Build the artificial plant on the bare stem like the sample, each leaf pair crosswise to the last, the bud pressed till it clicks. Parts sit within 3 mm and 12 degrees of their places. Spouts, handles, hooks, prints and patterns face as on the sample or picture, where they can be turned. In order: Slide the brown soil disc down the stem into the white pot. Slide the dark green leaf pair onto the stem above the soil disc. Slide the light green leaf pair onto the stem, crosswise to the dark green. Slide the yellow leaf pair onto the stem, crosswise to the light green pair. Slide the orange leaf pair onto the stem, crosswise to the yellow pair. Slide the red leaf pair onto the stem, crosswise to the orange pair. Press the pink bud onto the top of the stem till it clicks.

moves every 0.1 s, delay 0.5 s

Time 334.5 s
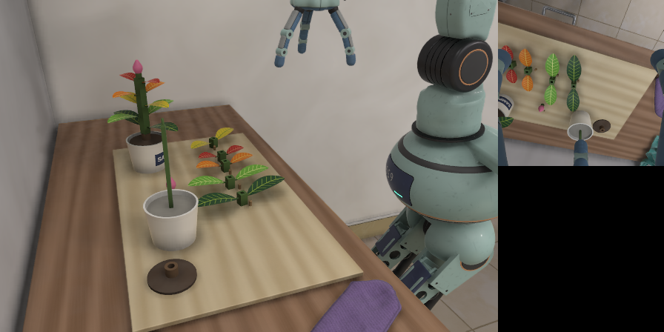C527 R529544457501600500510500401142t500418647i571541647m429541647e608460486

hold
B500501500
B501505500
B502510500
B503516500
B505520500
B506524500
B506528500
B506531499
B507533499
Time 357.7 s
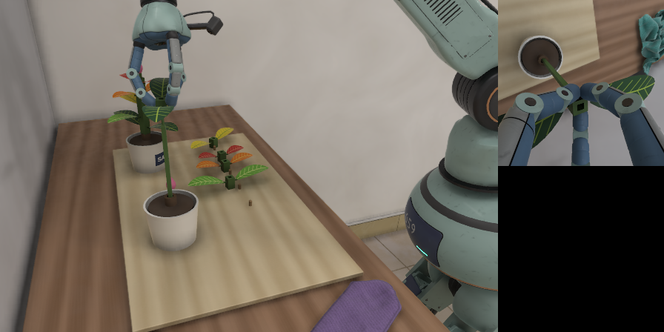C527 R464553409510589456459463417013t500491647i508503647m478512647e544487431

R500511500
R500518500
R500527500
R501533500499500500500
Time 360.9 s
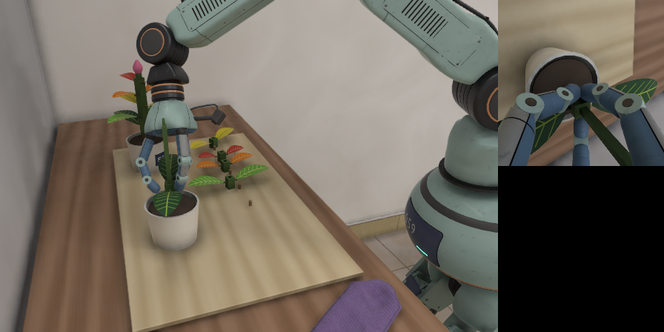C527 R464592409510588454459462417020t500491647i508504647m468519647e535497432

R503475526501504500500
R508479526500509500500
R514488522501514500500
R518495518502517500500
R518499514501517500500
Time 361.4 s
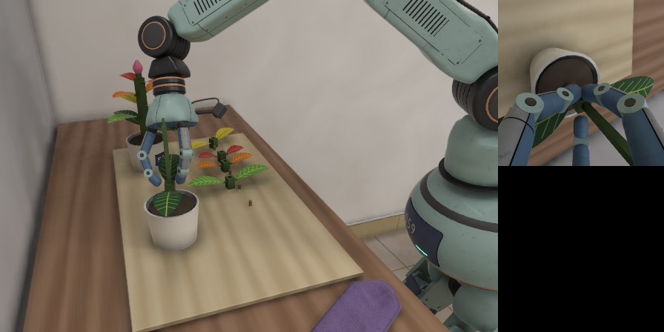C527 R465589412510588455459462417020t500492647i508504647m468519647e536496433

R518500513501517500500
R518501513502518500500
R518502514502517501500
R517504515501517501500
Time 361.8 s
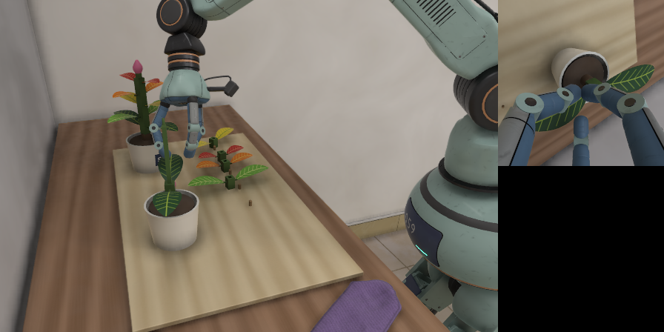C527 R470581424501589455443463426020t500492647i508504647m468519647e545486437

R516506517501517500500
R515508518502517500500
R514510519502517500500
R514512520501518500500
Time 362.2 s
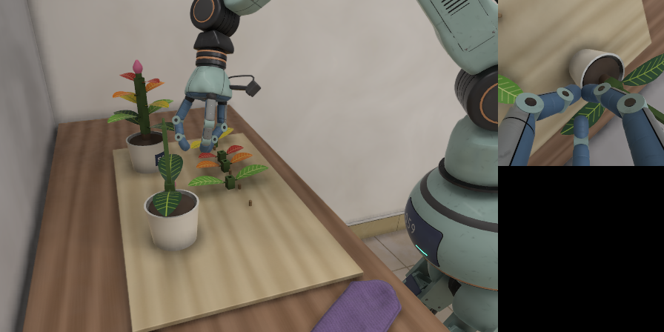C527 R477582430488590458426464443020t500492647i508504647m468519647e555478437

R513515522501518500500
R512517523502517501500
R512519525502517501500
R512520525502517500500
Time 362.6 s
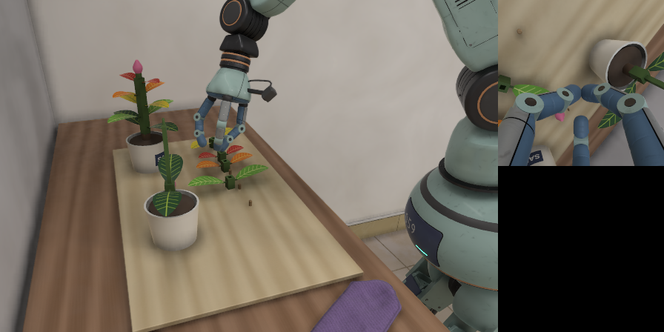C527 R484585438477591464414464463020t500492647i508504647m468519647e562474438

R510521525502516500500
R508519522501514500500
R506516518501512500500
R504511512501508500500
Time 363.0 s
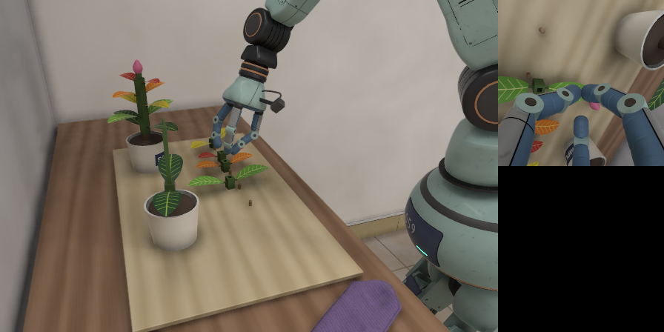C527 R488592447469591472408464484020t500492647i508504647m468519647e564473439

R502506507501504500500
hold
hold
hold
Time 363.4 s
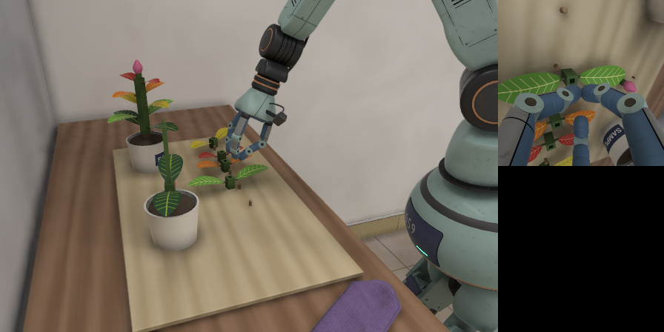C527 R492600457464591481407464505020t500492647i508504647m468519647e563474443

R497507494
R494516489
R491523487
R491525487
R493522493
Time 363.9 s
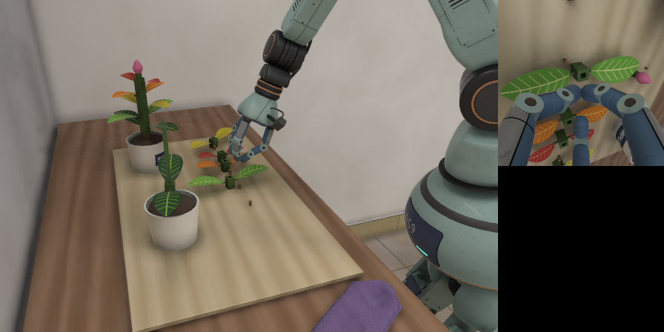C527 R493602460463591484407464509020t500492647i508504647m468519647e561475444

R496516498
R498508501
R500503501
hold
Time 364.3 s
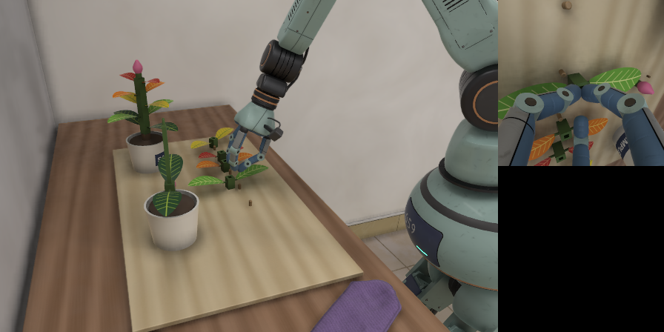C527 R491608456463592484407464509020t500492647i508504647m468519647e556478444

hold
Rm505497500
Rm504497500
Rm504497500
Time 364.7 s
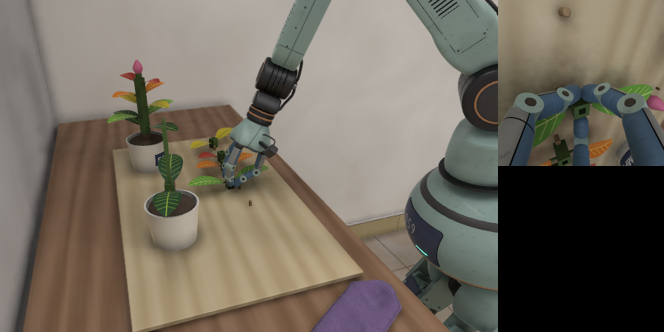C527 R489616454463592484407464509020t500492647i508504647m468519647e551483445

Rm504497500
Rm505498500
Rm505498500
Rm505498500
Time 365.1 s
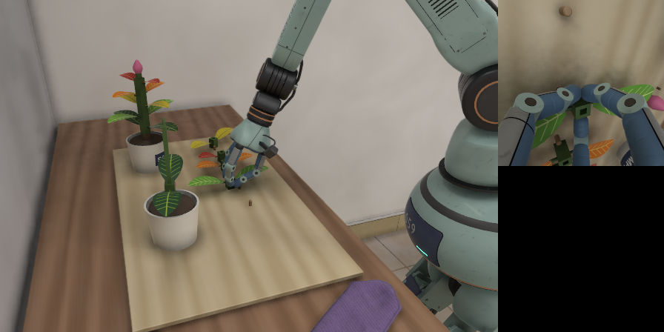C527 R489616454463591484407464509019t500492647i508504647m470518647e551483445

Rm505497499
Rm506496498
Ri498499500m507495498
Rt500501500
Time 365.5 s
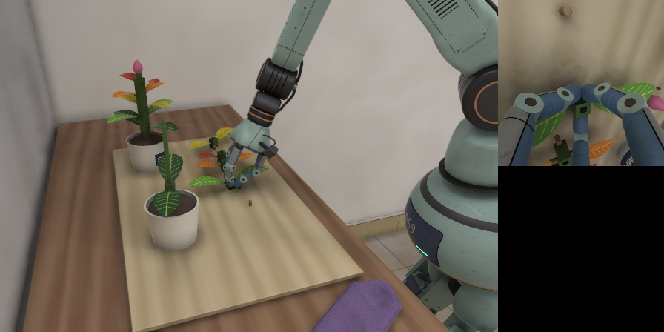C527 R489616454463591484407464509014t500492647i508504647m475514647e551483445

Ri496500499m506495497
R500499500t500502500i495500499
R500492500t500503499i495500498m505496498
R500482499i494501497
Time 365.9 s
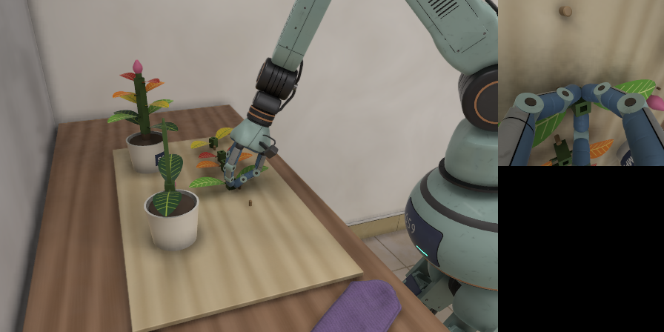C527 R489616454463591484407464509013t500491647i508504647m478513647e551483445

R501471498
R503462496500502500500
R505457492499504500500
R507455488499505500500
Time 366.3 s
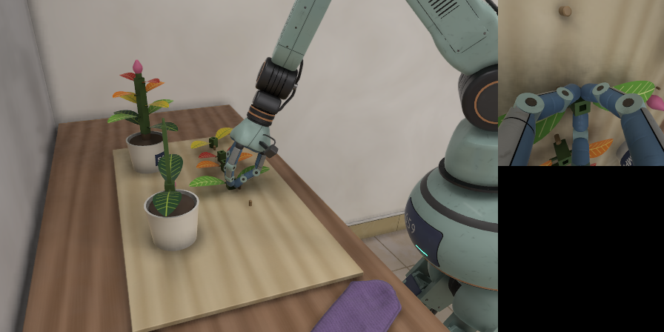C527 R489615454463591484407464509012t500491648i507504647m478512647e551482445

R506454484500506500500
R502454479500506500500
R495457475499507500500
R487461471499508499500
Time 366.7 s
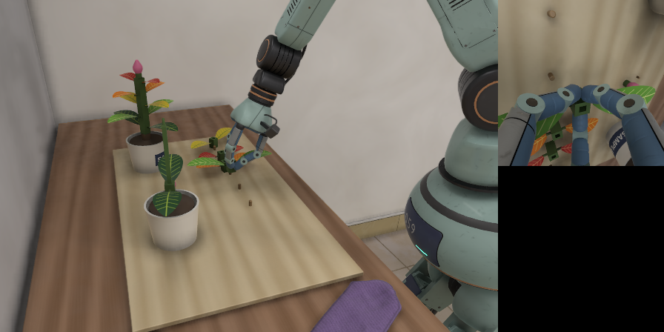C527 R489601453462591485408463511012t500492647i506505646m477512647e559476442

R481465469499508499500
R477468467499507500500
R475470467499507500500
R474472467499507500500
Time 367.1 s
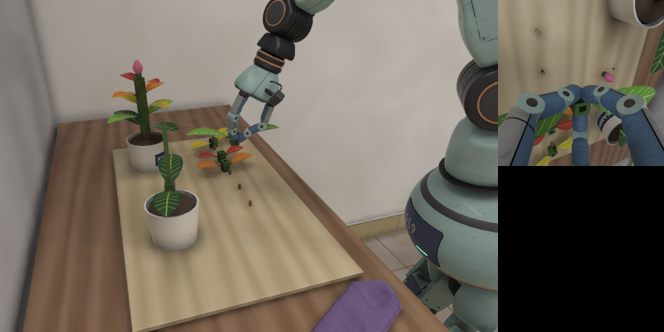C527 R490579444460591489409463521012t500492647i506505646m477512647e578465432

R472473466499507500500
R471475466499507500500
R473478468499506501500
R477481473499505501500
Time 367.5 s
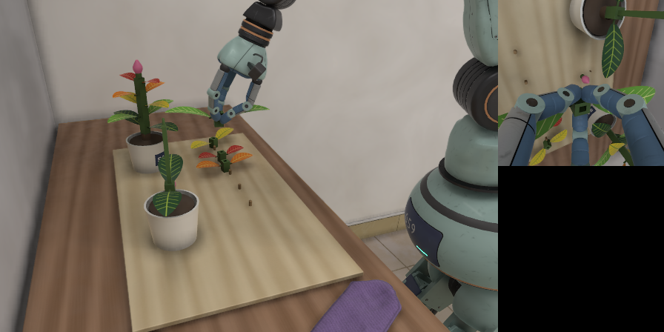C527 R481565430460591493412464531012t500492647i506505646m477512647e582464428

R483485481499504500500
R488490487
R494496493
R499499498500500501500
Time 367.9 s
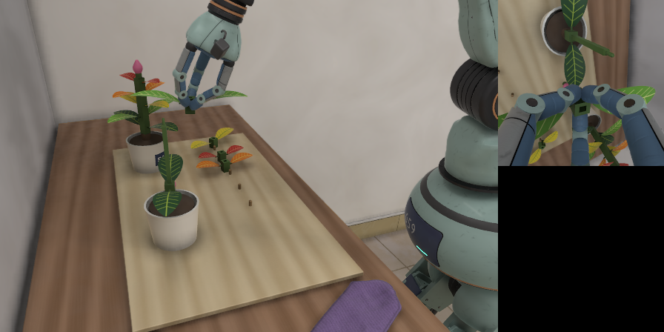C527 R469554415459591496416464540012t500492647i506505646m477512647e576466425

hold
hold
R498504496501498499500
R496508493503495498500
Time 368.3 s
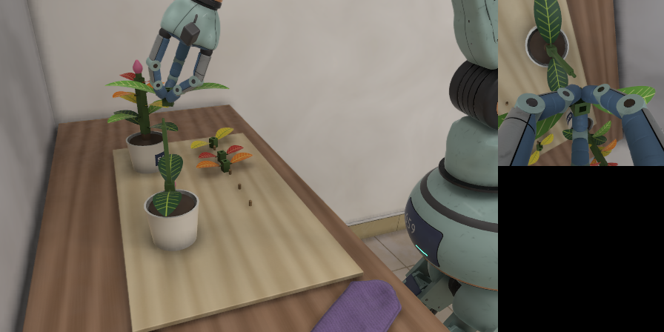C527 R464549409460591497417465543012t500492647i506505646m477512647e572468423

R496511492503495498500
R497511493502496498500
R499511496502497499500
R500511499
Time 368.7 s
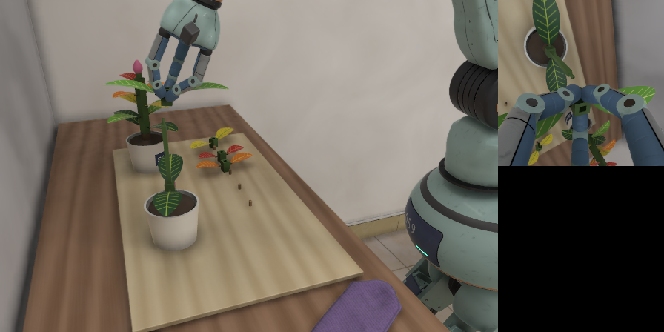C527 R463550409459591498417464542012t500492647i506505646m477512647e572468423

R500510500500500500500
R499508500
R500509500
R500512500500500501500
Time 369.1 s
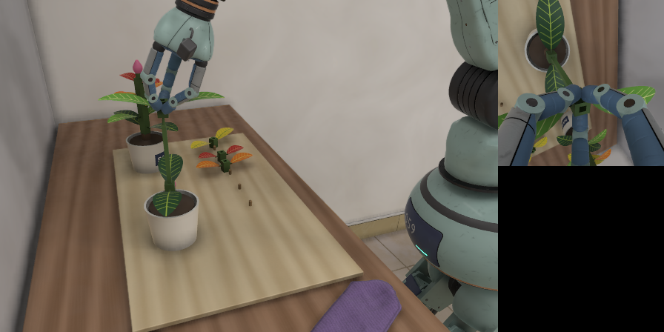C527 R462554406462592499413465535012t500492647i506505646m477512647e568470421

R500520500500500502500
R501529499499500503500
R501535499499500504500
R500537500500500504500
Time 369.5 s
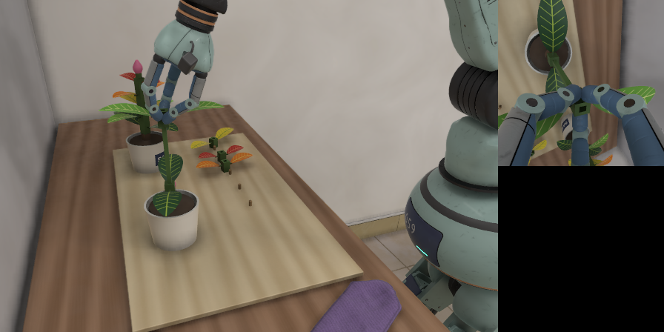C527 R462558406462593499413465535012t500492647i506505646m477512647e567470421

R500537499
R500534499500500501500
R500525500
R501516500
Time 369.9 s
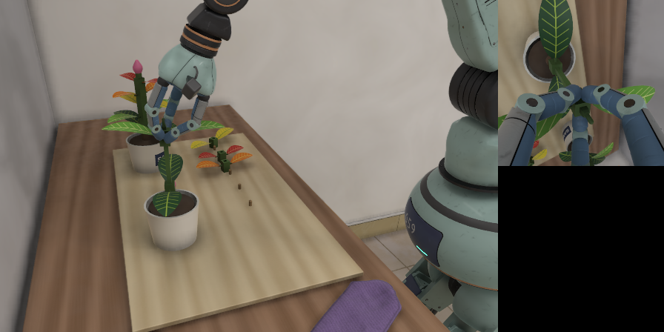C527 R462570406458591498415461535012t500492647i506505646m477512647e564472421

R501508500
hold
hold
Rt500499500i501498500m496502500
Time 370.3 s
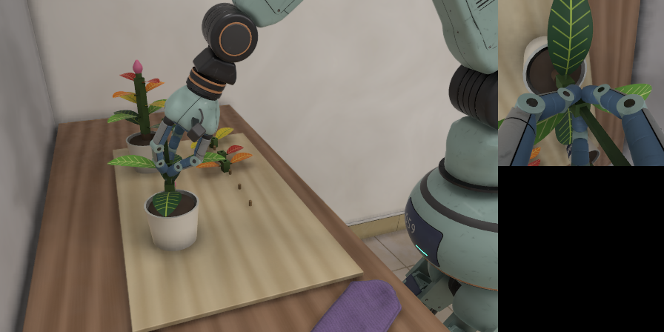C527 R462583406456590498416460535012t500492647i506505646m476512647e560475420

Rt500498500i501496500
Rt500497500i502495500m497502499
Rt500499500i500498500m496502499
Rt500501500i499500500m496502500
Ri499502500m495503500
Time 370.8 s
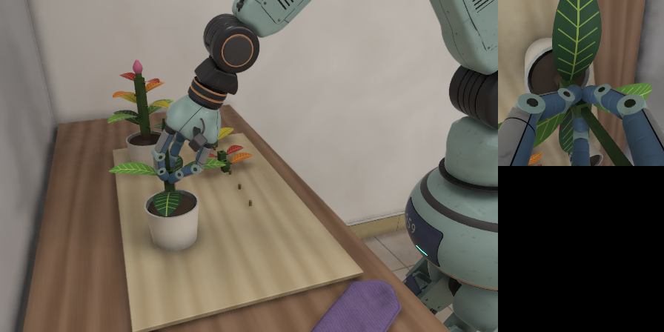C527 R462586406456590498416459535012t500493647i506505646m477513647e558476419

hold
Rm497502500
hold
hold
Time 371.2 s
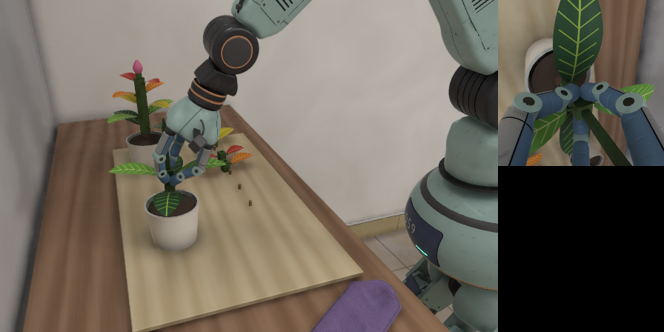C527 R462586406456590498416459535017t500490647i508502647m472516647e558476419

R505494498
R511487498
R519479505500499500500
R523478515500497500500
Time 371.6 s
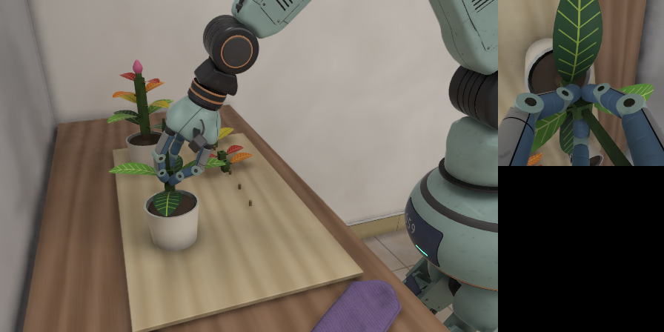C527 R462586406456590498416459535020t500491647i507504647m468518647e558476419

R518487531500494499500
R510499545500491498500
R502508550501490498500
R499511551501489499500
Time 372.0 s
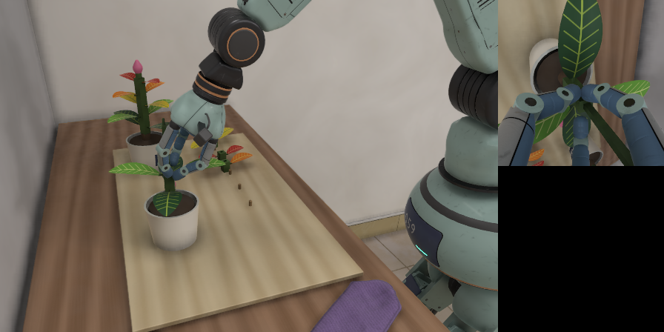C527 R467581406456590498415459535020t500491647i507504647m468518647e563472420

R499512551501489499500
R500512552501489498500
R499512552501489498500
R499512551501489499500
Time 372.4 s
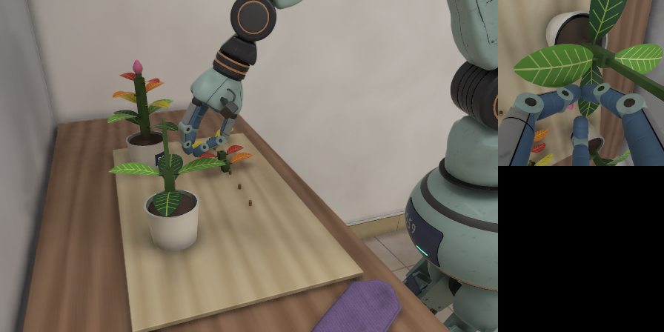C527 R472578420458590493412461526020t500491647i507504647m468518647e569469425

R500512550501490499500
R501512551501490499500
R502512551501490499500
R502512551502490499500
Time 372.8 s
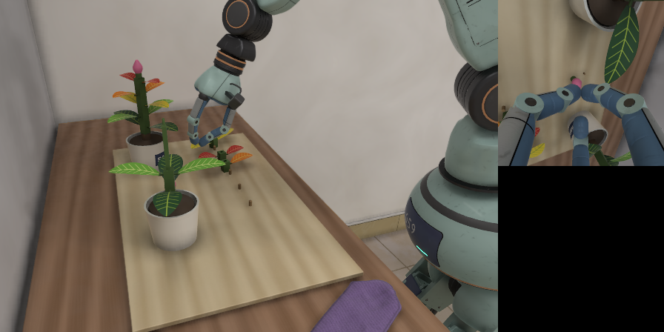C527 R472584445462591486408463510020t500491647i507504647m468518647e562473436

R502512550502490499500
R503512550501490498500
R504512551501490498500
R504512551501490499500
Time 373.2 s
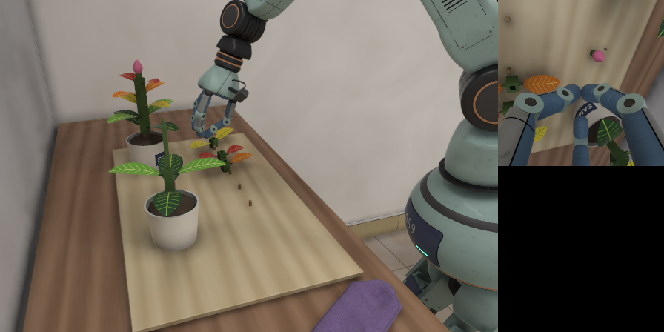C527 R472589467466592481407464495020t500491647i507504647m468518647e556480447

R504512550501491499500
R504512550501491499500
R505511545501492499500
R504509539501493499500
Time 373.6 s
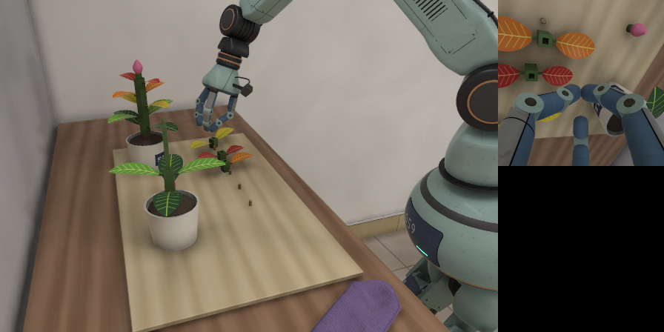C527 R473595490471593477408467480020t500491647i507504647m468518647e550489460

R503507529500494499500
R502505520500496500500
R501502510
R500500502501500500500
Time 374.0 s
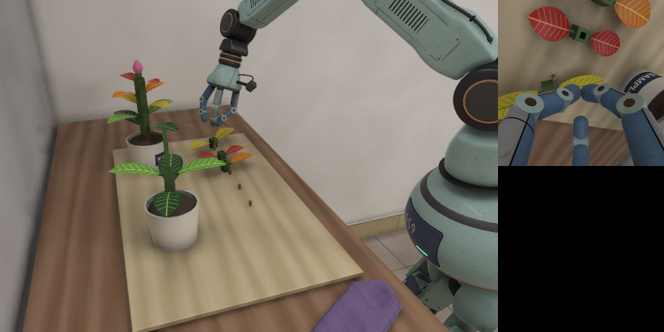C527 R475600511476594474411468467020t500491647i507504647m467518647e547501474

hold
hold
R499509495500501500500
R499518491
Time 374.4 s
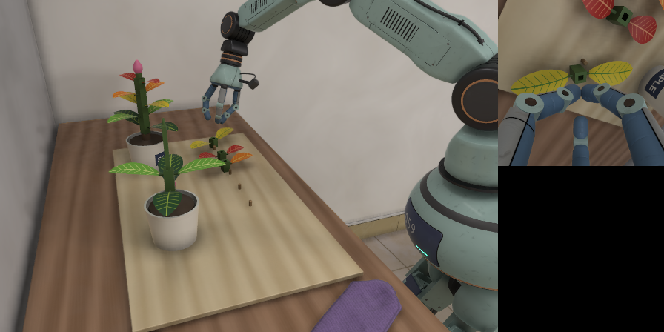C527 R476602520478594472413469461020t500491647i507504647m467518647e546509481

R499524487500501500500
R499526487
R498523492
R497517497
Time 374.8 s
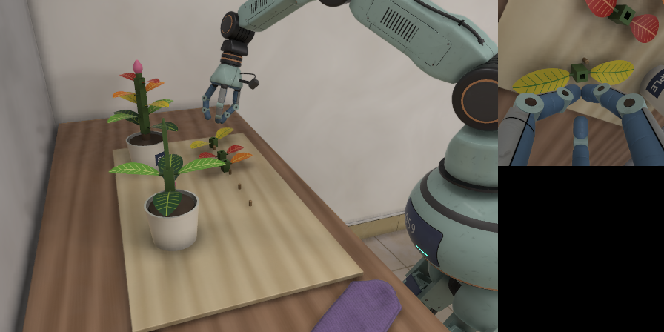C527 R476602520478594473413469461020t500491647i507504647m467518647e546509480

R498509500
hold
hold
R500500500m504498501
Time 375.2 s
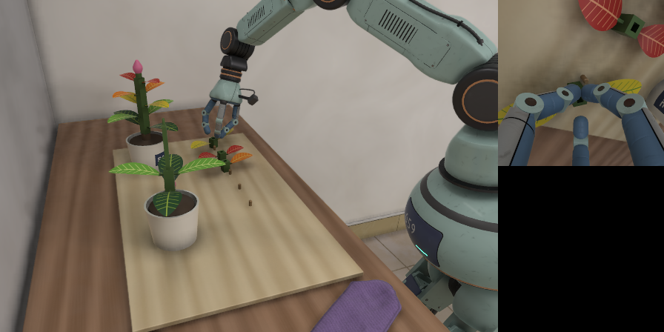C527 R475613514478594473413469462020t500491647i507504647m467518647e544511479

hold
hold
Rm505497500
Rm505497500
Rm506497499
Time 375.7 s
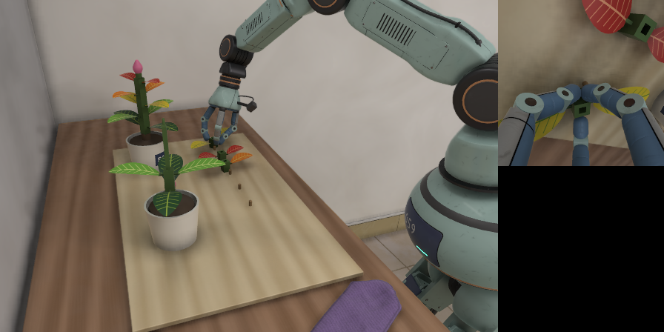C527 R475616514478594473413469462020t500491647i507504647m468518647e543513479

Rm505497499
hold
Rt500501499m506497498
Rt500502499i498499499m506497498
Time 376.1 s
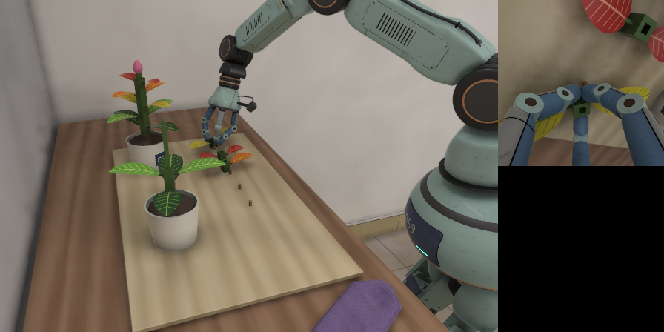C527 R475616514478594473413469462016t500491647i507504647m473515648e543513479

Rm507496498
Rt500503499i497499498
R500499500i496499498m506496498
R500491500t500504499
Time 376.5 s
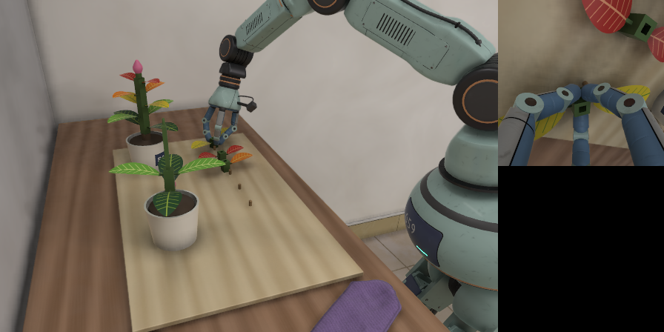C527 R475616514478594473413469462014t500491647i508504647m476514647e543513479

R500482499
R500472493500498500500
R500465485500495500500
R499463476500492499500
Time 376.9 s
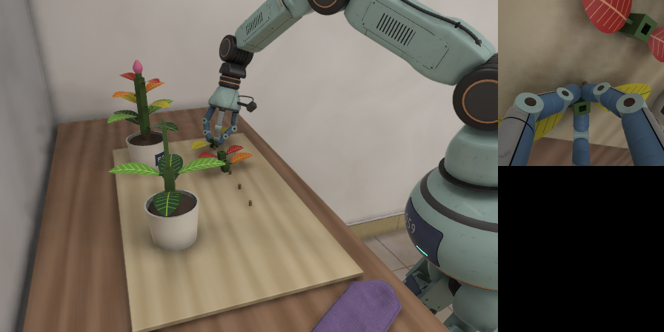C527 R475616514478594473413469462012t500492647i508504647m478513647e543513479

R499464468499489499500
R498467461499487499500
R498469459499486499500
R498469458499485499500
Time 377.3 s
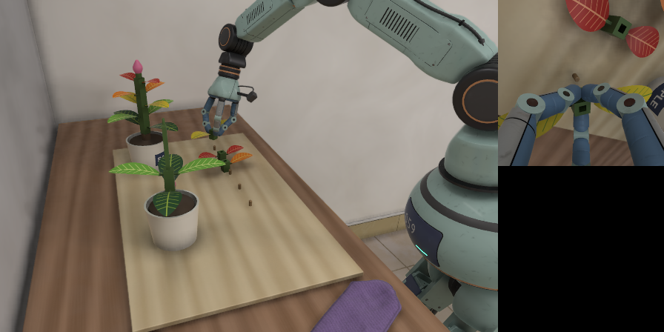C527 R475607512479594473414469461012t500492647i507504647m478513647e544508477

R498469457499485498500
R498470457499486498500
R497471457499486499500
R496471457498487499500
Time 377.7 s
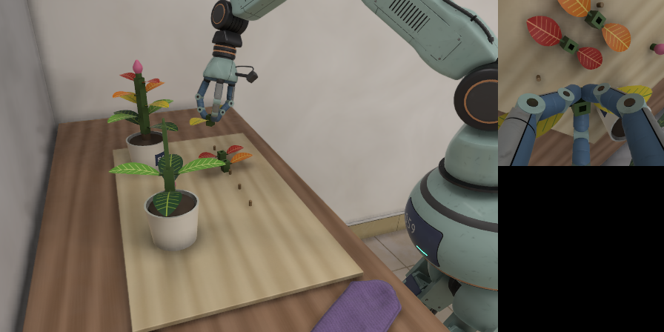C527 R474590495485594469423470444012t500492647i507504647m478513647e547496466

R495472456499488499500
R494474455499489499500
R494476454499491499500
R492478453499492500500
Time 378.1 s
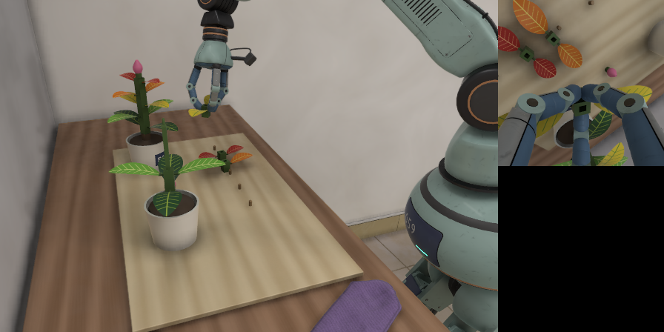C527 R474578479493594466434471431012t500492647i507504647m478513647e548490458

R491479453499493500500
R490480452499494499500
R489481451499495499500
R488484451499497500500
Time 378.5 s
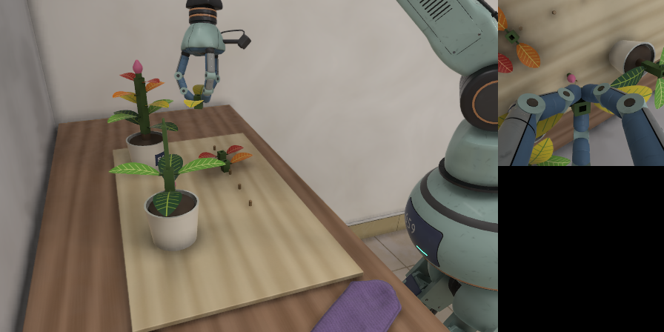C527 R472565457501594465448471420012t500492647i507504647m478513647e549484447

R487486452499498500500
R487487456
R488490461499499500500
R491493470
